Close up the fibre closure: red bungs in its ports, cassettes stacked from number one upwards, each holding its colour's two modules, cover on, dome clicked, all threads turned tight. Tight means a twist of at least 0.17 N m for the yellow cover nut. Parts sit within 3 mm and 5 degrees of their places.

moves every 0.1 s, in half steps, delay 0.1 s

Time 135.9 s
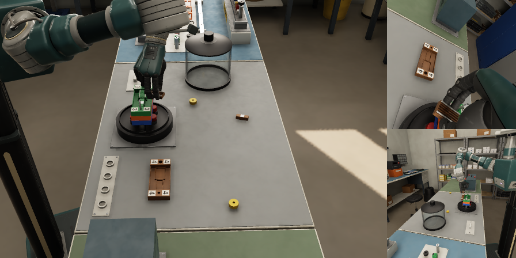C540 R472666490501600500465500406019t515530624i524564625m506564625r489543556l478542551e481582446

R502506413497570501500
R503524416498568499500
R502546418500568500500e455564390
R502572418500568500500e449590389
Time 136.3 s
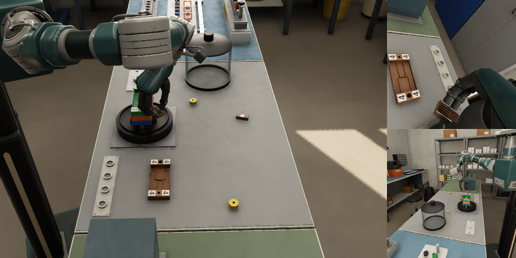C540 R473669471500600500424500436019t515530624i524564625m506564625r489543556l478542551e475588422

R503590416498568499500e440598399
R502596418498566499500e434580413
R500588426498562499500e436562432
R500564445499546497500
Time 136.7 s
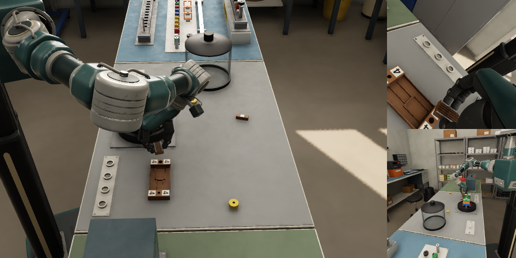C540 R474688453499600499402499480019t515530624i524564625m506563625r489543556l478542551e463606401

R500540465501528498500
R500518485500514500500
hold
hold
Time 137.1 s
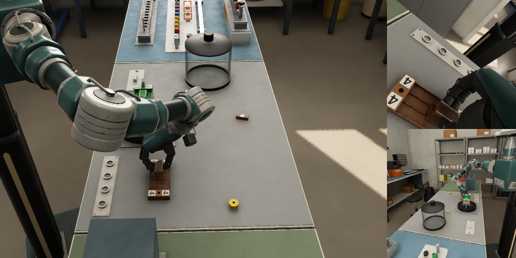C540 R474696446500600499400500499019t515530624i524564625m506563625r489543556l478542551e456612395

hold
hold
R497500501
R497506501501498498500
R499514502503492499500t500515496
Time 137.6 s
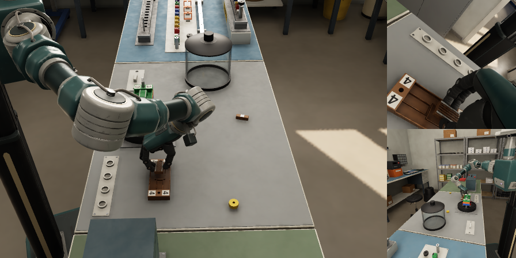C540 R474696446500600499400500499019t515530624i524564625m506563625r489543556l478542551e456612395

R499520502503492499500
R499522502
R497518501
hold
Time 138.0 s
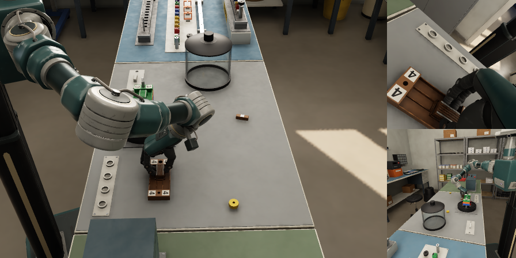C540 R474700447500600501400500495019t515529624i523564625m506563625r489543556l478542551e457612396

hold
hold
R498498499
R498494499
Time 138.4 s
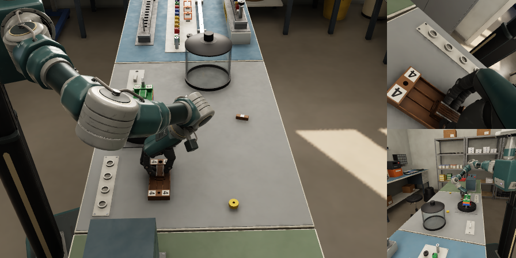C540 R474700447500600501400500495019t515529624i523564625m506563625r489543556l478542551e458613396

hold
R497498501
R499504502
R499506502
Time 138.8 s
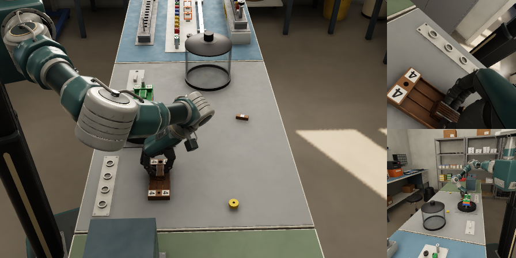C540 R474700446500600501400500495019t514529624i523564625m506563625r489543556l478542551e457613396

R497506501
hold
R499504502t501516495m500493498
hold
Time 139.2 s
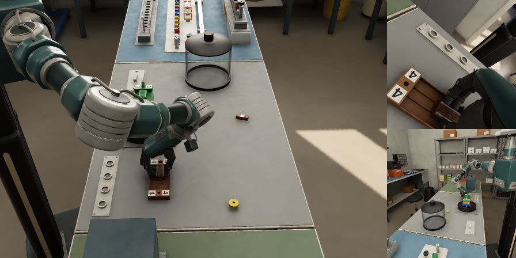C540 R474700446500600501400500495019t514529624i523563625m506563624r489543556l478542551e458613396

Rt501512497i499495499m500495499
Rt500504499i500498499m500498499
Rt500499500i500501500m499500500
Rt500499500m500501500
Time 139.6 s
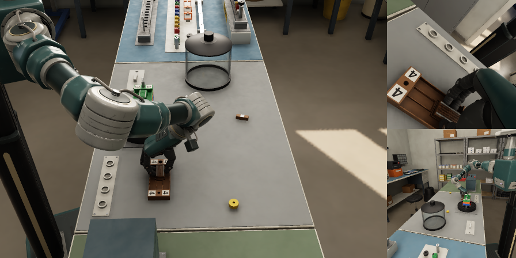C540 R474700447500600501400500495021t515528624i523564625m507563624r489543556l478542551e458613396

Rt500499500i500502500m500502501
Rt500498500i500502500
R497500501m500503501
R497488501
